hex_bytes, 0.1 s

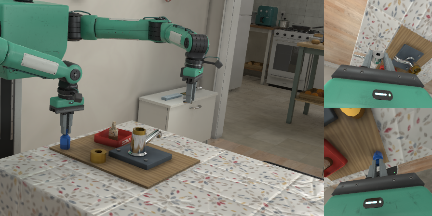R -289 517 1491, 0 100 1, -73 0 -69, 9. L 146 394 1639, 0 100 0, -35 1 -94, 33. Base. Camera 595, 3 26 97, 100 -10 0

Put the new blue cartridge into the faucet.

8047FE741800800800FFF800800800800800800FFF800800800
